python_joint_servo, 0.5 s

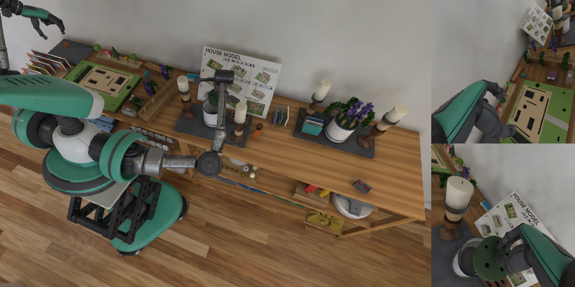R joints 73 75 -31 96 91 -84 -9, 534 -391 1030, 1 0 -100, 90 44 0, 10, tips 16 33 124, 24 58 126, 6 57 125, -10 43 56, -22 42 51. L joints 108 69 -41 78 97 -108 -20, 479 429 1178, 1 0 -100, -82 58 -1, 64, tips 14 -7 125, 24 -86 126, 7 -86 125, -10 -40 66, -21 -39 60. Torso joints 173. Base. Camera -138 -660 1815, 45 20 -87, 37 -93 -2
right.servo_j([1.271, 1.302, -0.543, 1.672, 1.587, -1.463, -0.161])
right.gripper.move(0.010)
right.move_thumb(0.016, 0.033, 0.124)
right.move_index(0.024, 0.058, 0.126)
right.move_middle(0.006, 0.057, 0.125)
right.move_ring(-0.010, 0.043, 0.056)
right.move_little(-0.022, 0.042, 0.051)
left.servo_j([1.876, 1.202, -0.722, 1.360, 1.687, -1.887, -0.349])
left.gripper.move(0.064)
left.move_thumb(0.014, -0.007, 0.125)
left.move_index(0.024, -0.086, 0.126)
left.move_middle(0.007, -0.086, 0.125)
left.move_ring(-0.010, -0.040, 0.066)
left.move_little(-0.021, -0.039, 0.060)
torso.move(0.173)
base.move(0.000, 0.000, 0.000)

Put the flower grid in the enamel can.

right.servo_j([1.210, 1.327, -0.548, 1.679, 1.599, -1.400, -0.185])
right.gripper.move(0.000)
right.move_thumb(0.017, 0.045, 0.120)
right.move_index(0.023, 0.049, 0.122)
right.move_middle(0.006, 0.051, 0.123)
right.move_ring(-0.010, 0.044, 0.055)
left.servo_j([1.876, 1.202, -0.722, 1.360, 1.688, -1.887, -0.349])
left.move_thumb(0.015, -0.007, 0.125)
left.move_little(-0.021, -0.039, 0.059)
